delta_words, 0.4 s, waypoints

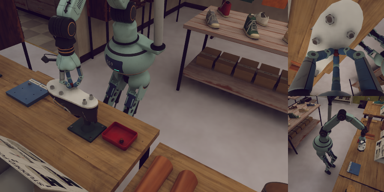R -273 586 810, 0 100 0, 48 0 88, 12, tips 0 -14 146, 13 8 146, -11 7 146. Base. Camera 1561, 4 61 79, 100 -6 0

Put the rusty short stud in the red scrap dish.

R right 5 up 39 near 1 tipnear 4 cw 4 close 12t500508496i489495494m511494494 B500500500
